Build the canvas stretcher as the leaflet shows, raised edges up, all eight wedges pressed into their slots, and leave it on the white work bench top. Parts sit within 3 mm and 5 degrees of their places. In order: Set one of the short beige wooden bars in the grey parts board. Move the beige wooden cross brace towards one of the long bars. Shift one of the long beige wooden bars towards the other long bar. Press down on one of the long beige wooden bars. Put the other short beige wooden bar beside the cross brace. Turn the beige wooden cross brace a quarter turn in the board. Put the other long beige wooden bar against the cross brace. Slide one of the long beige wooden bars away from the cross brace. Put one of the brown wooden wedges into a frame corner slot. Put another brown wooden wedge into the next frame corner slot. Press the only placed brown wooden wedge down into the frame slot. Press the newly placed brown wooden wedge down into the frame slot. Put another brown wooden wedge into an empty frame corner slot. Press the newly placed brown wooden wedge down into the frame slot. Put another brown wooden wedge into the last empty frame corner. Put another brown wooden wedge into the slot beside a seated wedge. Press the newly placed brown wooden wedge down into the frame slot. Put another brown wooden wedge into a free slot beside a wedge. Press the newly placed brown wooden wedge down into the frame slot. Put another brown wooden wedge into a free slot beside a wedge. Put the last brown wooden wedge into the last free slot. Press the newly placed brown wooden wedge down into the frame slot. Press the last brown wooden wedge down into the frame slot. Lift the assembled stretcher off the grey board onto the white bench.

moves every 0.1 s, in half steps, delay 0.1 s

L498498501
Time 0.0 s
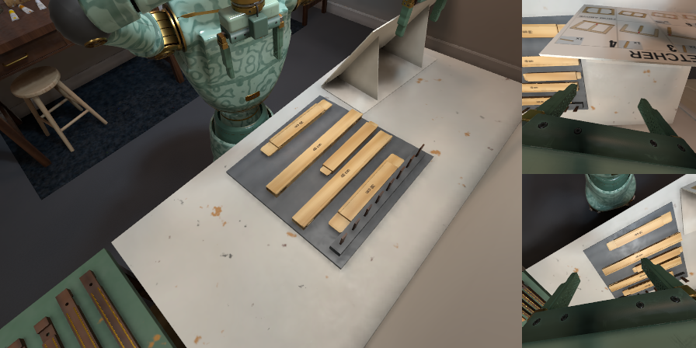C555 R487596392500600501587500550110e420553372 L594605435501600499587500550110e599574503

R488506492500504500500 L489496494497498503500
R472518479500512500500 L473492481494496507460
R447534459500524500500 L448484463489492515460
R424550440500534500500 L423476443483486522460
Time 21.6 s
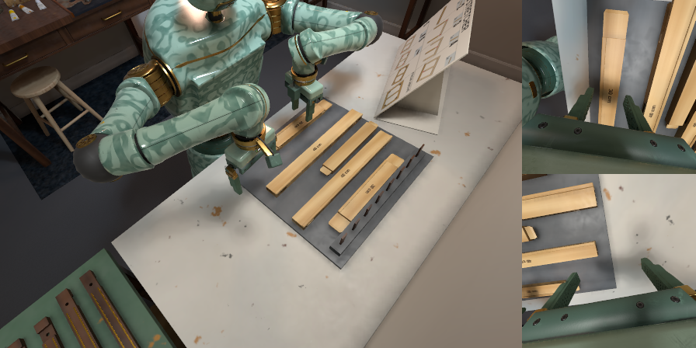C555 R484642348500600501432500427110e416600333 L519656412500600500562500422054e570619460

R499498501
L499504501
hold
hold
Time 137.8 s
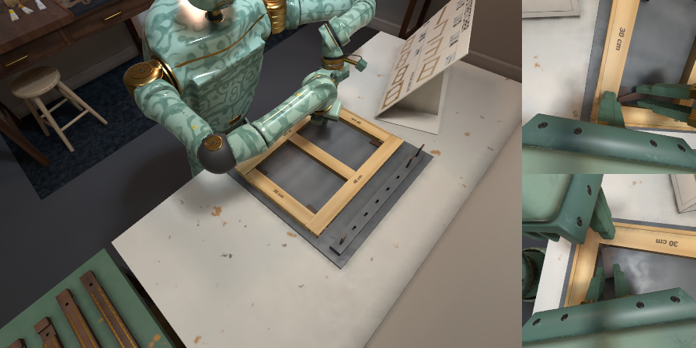C555 R535664414517588544592501461016e466622351 L545662426506596473429485432000e577621503

R506500511
R504500510
hold
hold
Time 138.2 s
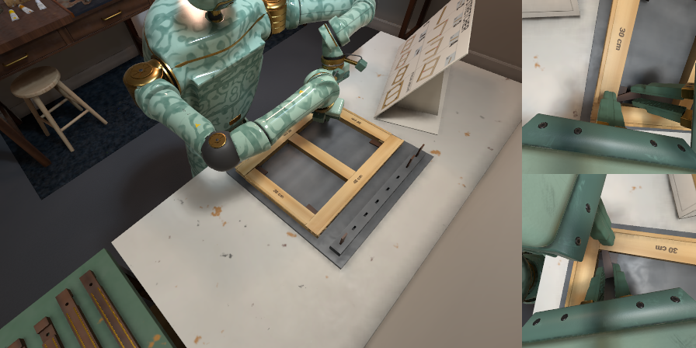C555 R537664416517588544592501461016e468622353 L545662426506596473429485432000e577621503

hold
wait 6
R500500500500500500510 L499496501
R500498500500500500505 L499486501
R500492500 L500486500
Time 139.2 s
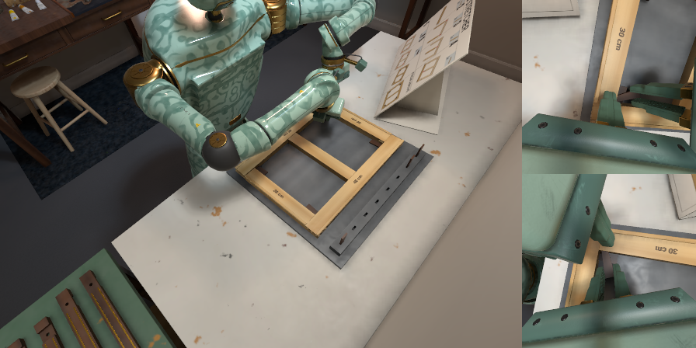C555 R537664416517588544592501461025e468623353 L545662426506596474429486432000e577621503

R499484499 L499492501
R500482500
R500480500
R499474496499498499500
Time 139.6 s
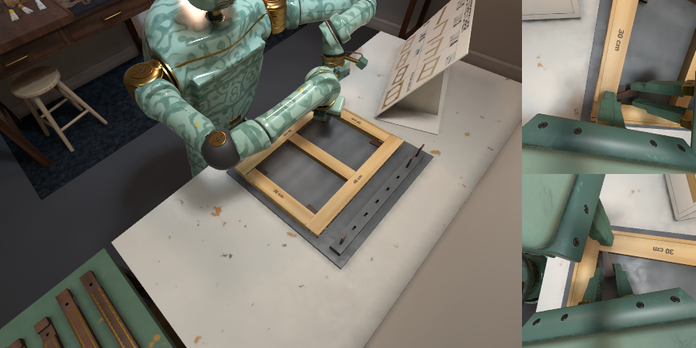C555 R537661416517588544592501461021e468621353 L545660427506596474429485432000e577620502

R497466486496496496500 L499498499
R492462457486488491500 L503498492506500500500
R489460426478478486519 L506496483514500503540
R487468398470470484500e462454470 L510498470524500504540
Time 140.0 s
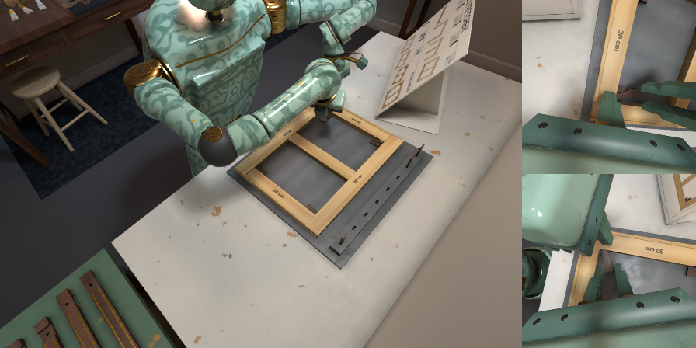C555 R536655412519590540594496465021e467616351 L545660426505597475429486431000e577620501

R484476384465464484500e455458468 L512500463531500506540
R483482377462462484500 L510502468528500506540
R483480374461460485500 L506500477520500503528
R481482375458460488500 L503500489
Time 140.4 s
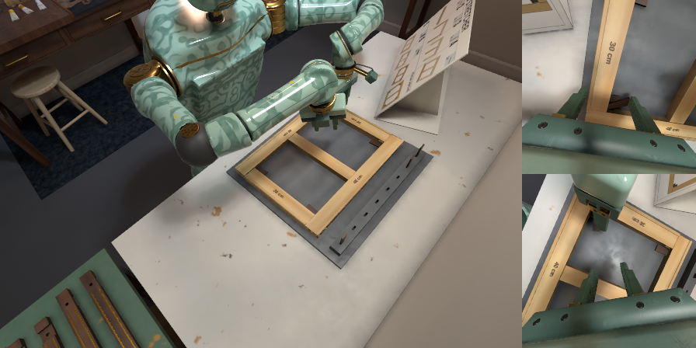C555 R533650389522595524597480491040e457607345 L547660419501600494429497430080e577616487

R483484374458460491500
R483492374458460494500
R481496373458460494500
R481500373458460497500 L499498501500500500500
